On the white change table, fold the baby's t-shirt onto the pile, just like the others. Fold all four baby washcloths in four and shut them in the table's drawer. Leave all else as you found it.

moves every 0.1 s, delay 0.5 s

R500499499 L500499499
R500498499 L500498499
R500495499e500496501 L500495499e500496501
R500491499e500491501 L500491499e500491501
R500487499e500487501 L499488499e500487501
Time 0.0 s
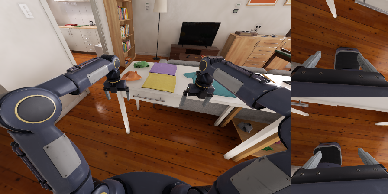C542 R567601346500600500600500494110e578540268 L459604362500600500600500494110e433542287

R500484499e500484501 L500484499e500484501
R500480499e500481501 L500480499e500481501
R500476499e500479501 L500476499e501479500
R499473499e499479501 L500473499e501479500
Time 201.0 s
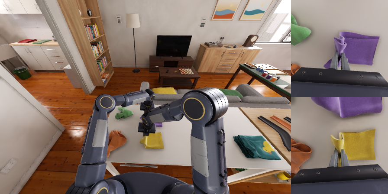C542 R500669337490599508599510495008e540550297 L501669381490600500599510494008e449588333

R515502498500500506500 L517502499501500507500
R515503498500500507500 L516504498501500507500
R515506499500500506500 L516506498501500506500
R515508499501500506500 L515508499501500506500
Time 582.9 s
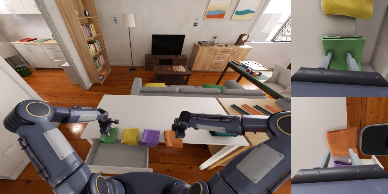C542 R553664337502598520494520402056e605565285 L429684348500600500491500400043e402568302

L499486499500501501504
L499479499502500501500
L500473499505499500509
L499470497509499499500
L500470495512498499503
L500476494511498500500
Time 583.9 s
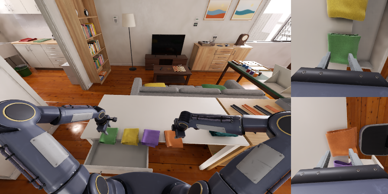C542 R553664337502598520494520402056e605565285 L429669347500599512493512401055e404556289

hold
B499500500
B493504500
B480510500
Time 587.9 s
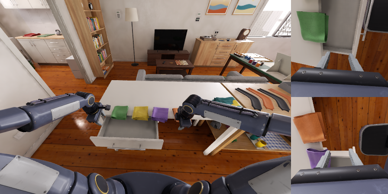C542 R553634338502598520494520402056e599552268 L429634346501598520494520402055e415542265

Re498508498 Le502509498
Re499506498 L500501499e501507498
Le501505499
R500501499
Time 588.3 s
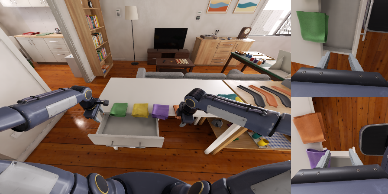C542 R553625338502598520494520402056e597549264 L429625346501598520494520402055e417541262

hold
R500500499
L500500499
hold
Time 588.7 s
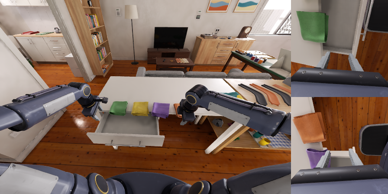C542 R553622338502598520494520402056e597549263 L428622346501598520494520402055e418540261

hold
L503501500503500500503
L505502501507500500504
L508503502511500499500
L510505503513500499507
L511507504514500499500
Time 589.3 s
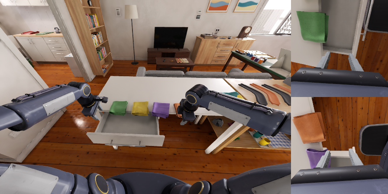C542 R553622338502598520494520402056e597549263 L429622346501598520494520402055e418540261

L511508505514500499509
L511508506514499499500
L511509506514499499500
L511509506514500500500
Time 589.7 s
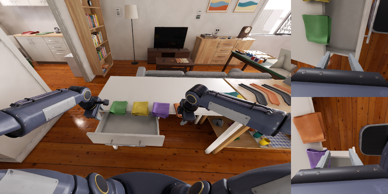C542 R553622338502598520494520402056e597549263 L432624348502594534494534406055e422539256

L510509506514500500504
L508508504511500499500
L506506503507500499500
L505505502505500500500
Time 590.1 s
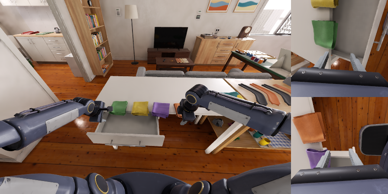C542 R553622338502598520494520402056e597549263 L437628351503583555495555417064e424538253

L504505502505500500500
L505505503506500499500
L505507504506500500503
L506508505507500500500
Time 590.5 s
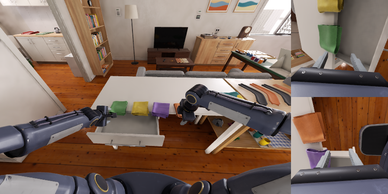C542 R553622338502598520494520402056e597549263 L441632353503575567496567426068e423538255

L508508506508500499500
L508507507509500499500e471518522
L507507507509500499500
L506507505507500499500
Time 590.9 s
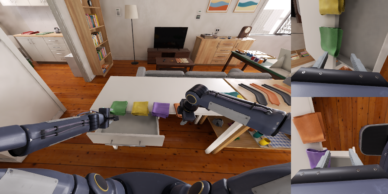C542 R553622338502598520494520402056e597549263 L443635355504569572495573431068e418540260

L505503503504500500500
hold
hold
hold
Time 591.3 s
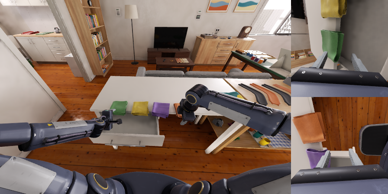C542 R553622338502598520494520402056e597549263 L446638358505559580497581441071e407547269

L500502502
L500505505501500500503
L500506508
L500506511500500500504
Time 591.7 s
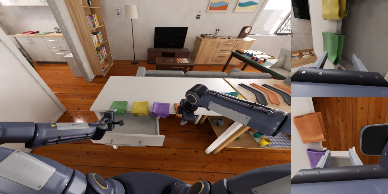C542 R553622338502598520494520402056e597549263 L447639358505557582497582443071e404550273

L500505512
L500504512
L501503512
L501502512
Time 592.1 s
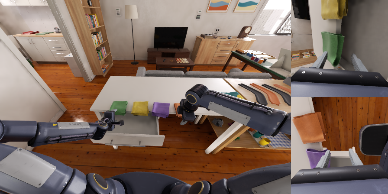C542 R553622338502598520494520402056e597549263 L447641361505557582497582443071e401553276

L501501512
L501500513
L500500511
L500499508
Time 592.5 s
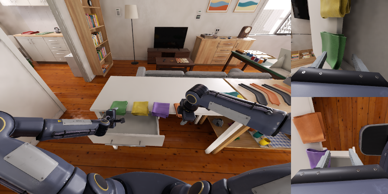C542 R553622338502598520494520402056e597549263 L448643367505557582497582443075e399557282

hold
hold
L500499499
hold
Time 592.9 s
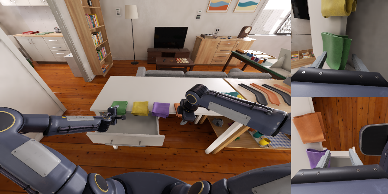C542 R553622338502598520494520402056e597548263 L448644373505557582497582443075e398560286

L500499499500500500479
hold
hold
hold
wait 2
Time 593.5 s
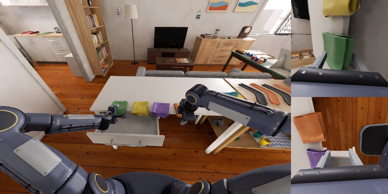C542 R553622338502598520494520402056e597548263 L448644373505557582497582443075e399560287

L500500500500500500483
hold
L500499499
hold
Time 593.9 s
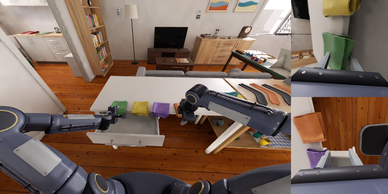C542 R553622338502598520494520402056e597548263 L448644373505557582497582443054e399560287

hold
L500499499501500500490
L500499499501500500490
L500500499500500500496
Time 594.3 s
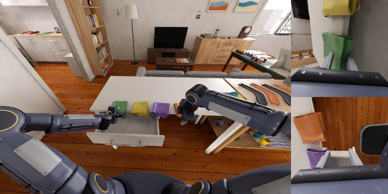C542 R553622338502598520494520402056e597549263 L448644373505557582497582443037e399560287

hold
hold
hold
hold
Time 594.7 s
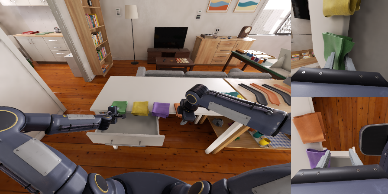C542 R553622338502598520494520402056e597549263 L448644373505557582497582443028e398560287

hold
L500500499500500500490
L500500499500500500490
L500500499500500500492
L500500499499500500493
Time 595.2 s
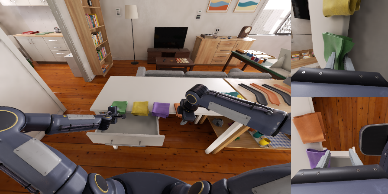C542 R553622338502598520494520402056e597549263 L448644374505557582497582443024e398560287

L500501499499500500493
hold
hold
L500500499500500500494
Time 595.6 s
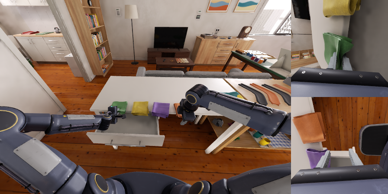C542 R553622338502598520494520402056e597549263 L448643374505557582497582443015e398560287

L500500499500500500494
L500501499500500500495
L500501499500500500495
hold
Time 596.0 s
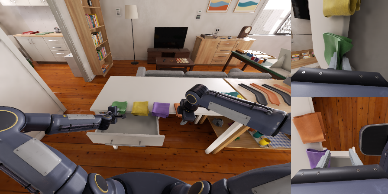C542 R553622338502598520494520402056e597549263 L448643374505557582497582443011e398560287

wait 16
L500495500497500500500
L500489500494500500500
L500482500492500501500
L500479499490500501500
L501478499490500500500
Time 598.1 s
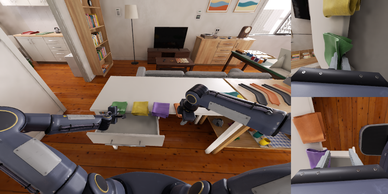C542 R553622338502598520494520402056e597549263 L448643373505557582497582444010e398560287

L501480500490499500500
L500482499488499500500e503496494
L500484498486500500500
L500485497485501501500
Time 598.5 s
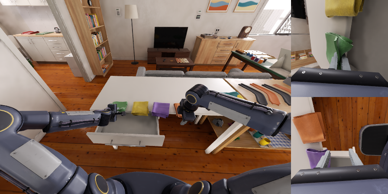C542 R553622338502598520494520402056e597549263 L448637374504566575496575434009e408550280

L501485496485501501500
L500486496485500500500
L500487496485499500500
L499487496486496499500
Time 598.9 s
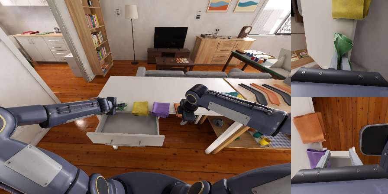C542 R553622338502598520494520402056e597549263 L447629374503577563496563423009e411547277

L499487495488493498500
L498486493490491498500
L497486492490490498500
L496487492489489498500
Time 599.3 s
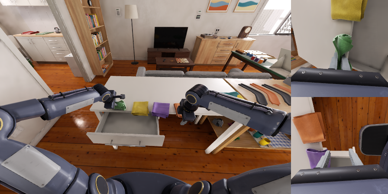C542 R553622338502598520494520402056e597549263 L447623373503588547496548412009e409549280

L496489491489489497500
L496492491490489497500
L496495492491489498500
L496497492493489498500
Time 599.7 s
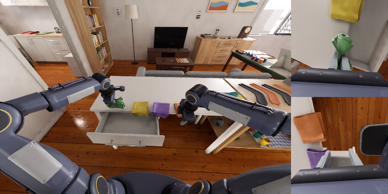C542 R553622338502598520494520402056e596549263 L447617370501595531508530405009e410550284

L496499493495487499500
L496499493496485499500
L496500493497485499500
L495500493498485499500
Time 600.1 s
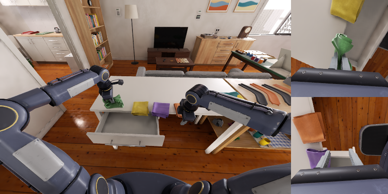C542 R553622338502598520494520402056e597549263 L445613367501598518522517404009e411551287

L495500492498485499500
L495499492497486499500
L495499492497485499500
L495500493498485499500
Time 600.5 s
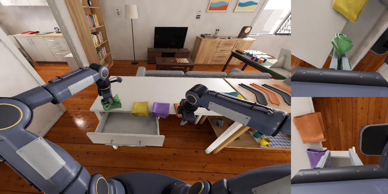C542 R553622338502598520494520402056e596549263 L443613364500599510543509410009e412550287

L495500493498486499500
L495500493498486499500
L495500493497485499500
L496500493497485499500
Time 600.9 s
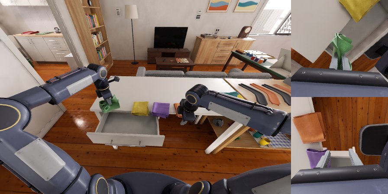C542 R553622338502598520494520402056e597549263 L441613361499600506562506422009e412549285

L496499494498485499500
L496500494498485499500
L496501494499485499500
L496502495499486499500
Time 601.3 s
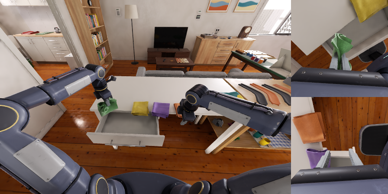C542 R553622338502598520494520402056e597549263 L439614359499600504575503434009e413548283

L495504495500486500500
L496508496500485500500
L496510496500485500500e497501499
L496510496500485500500
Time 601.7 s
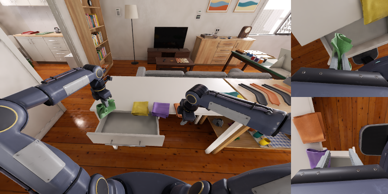C542 R553622338502598520494520402056e597549263 L437614356500600500589500454009e413547282

L496511497500485500500
L497510497500487500500
L498508497500490500500
L499504498501494500500
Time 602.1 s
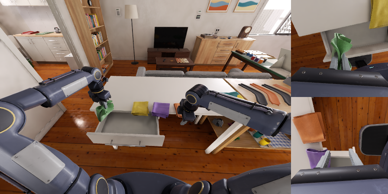C542 R553622338502598520494520402056e597549263 L435617355500600500597500475009e413547281

hold
L500500499
L500500499500499500500
hold
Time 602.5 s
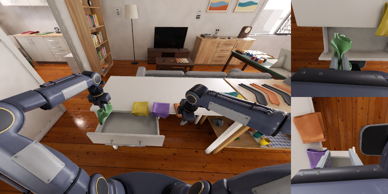C542 R553622338502598520494520402056e597549263 L434622354500600500600500493009e413547280

L500499499
hold
hold
hold
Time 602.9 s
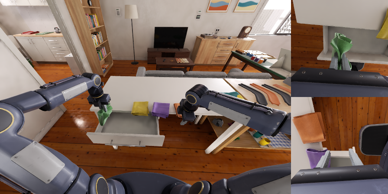C542 R553622338502598520494520402056e597549263 L434623354500600500600500494009e413547280

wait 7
L500503499
L499508499
L499512499500499501500
L499514500
L500516500
L500517499500499501500
L499516499
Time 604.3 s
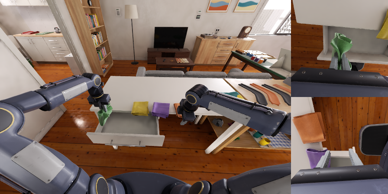C542 R553622338502598520494520402056e597549263 L434624354500600500600500494009e412547280

L499515499
L500516499
L500516499500499501500
L500516500
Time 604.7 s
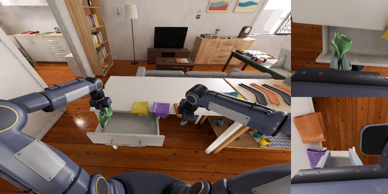C542 R553622338502598520494520402056e597549263 L433631354499600500600501494009e412549283

L500516500500499501500
L500516499
L500516499501499501500
L500516499501499502500
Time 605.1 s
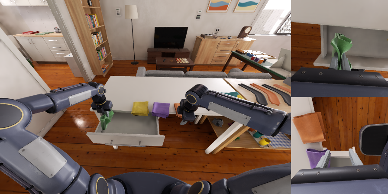C542 R553622338502598520494520402056e597549263 L433638354499600500600501494009e411550286

L500516499500500503500e497507510
L501516499500500504500
L501516499501499505500
L503514499501499505500
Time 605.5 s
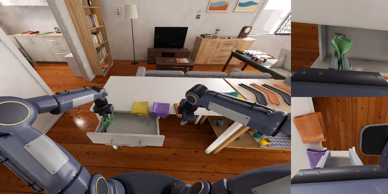C542 R553622338502598520494520402056e597549263 L433647354497600500600503495009e410552289

L505511499501500506500
L508509499500500508500
L512508498500499509500
L514507499501499509500
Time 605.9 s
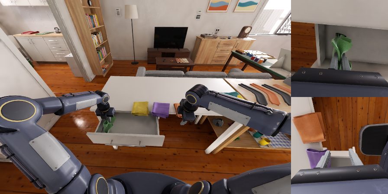C542 R553622338502598520494520402056e597549263 L433653354493600500600507494009e410555293

L513507499501500509500
L512508498500500508500
L512509498500500508500
L512510499501500508500
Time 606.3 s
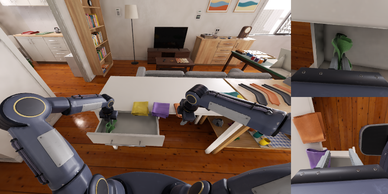C542 R553622338502598520494520402056e597549263 L437659354482598501598518495009e414556299

L510510499501500507500
L509511498500500507500
L509511498500500507500
L508512499501500506500
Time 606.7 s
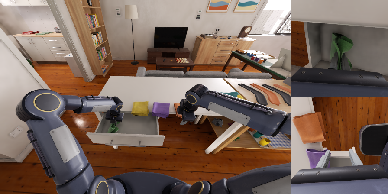C542 R553622338502598520494520402056e597549263 L442662354472596501596528495009e421558306

L507512499501500506500
L506511499500500505500
L504508499500501504500
L501504499
